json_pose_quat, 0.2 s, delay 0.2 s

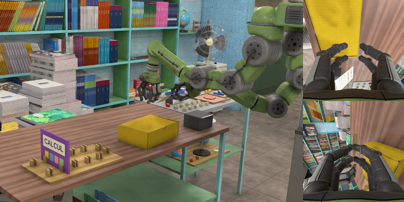R 580 -44 207, 90 -6 -42, -42 3 -91, 0, tips 18 -7 146, 18 5 146, -18 5 146, -18 -7 146. L 669 72 185, 14 -1 -99, 99 -6 14, 28, tips 18 22 147, 18 -22 146, -18 -22 147, -18 22 147. Base. Camera -393 1677 675, 53 -81 -25, -83 -55 4
{"right": {"position": [0.580, -0.044, 0.207], "rotation": [0.366, -0.576, 0.616, -0.393], "gripper": 0.000, "thumb": [0.018, -0.007, 0.146], "index": [0.018, 0.005, 0.146], "middle": [-0.018, 0.005, 0.146], "ring": [-0.018, -0.007, 0.146]}, "left": {"position": [0.669, 0.072, 0.185], "rotation": [0.051, 0.726, 0.684, 0.048], "gripper": 0.028, "thumb": [0.018, 0.022, 0.147], "index": [0.018, -0.022, 0.146], "middle": [-0.018, -0.022, 0.147], "ring": [-0.018, 0.022, 0.147]}, "base": [0.000, 0.000, 0.000]}

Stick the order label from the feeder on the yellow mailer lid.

{"right": {"rotation": [0.367, -0.575, 0.617, -0.392], "thumb": [0.018, 0.001, 0.143], "index": [0.018, -0.006, 0.141], "middle": [-0.018, -0.005, 0.141], "ring": [-0.018, 0.006, 0.140]}, "left": {"position": [0.669, 0.073, 0.185], "rotation": [0.051, 0.726, 0.684, 0.049], "gripper": 0.029, "index": [0.018, -0.022, 0.147], "ring": [-0.018, 0.022, 0.146]}, "base": [0.011, 0.060, -0.002]}
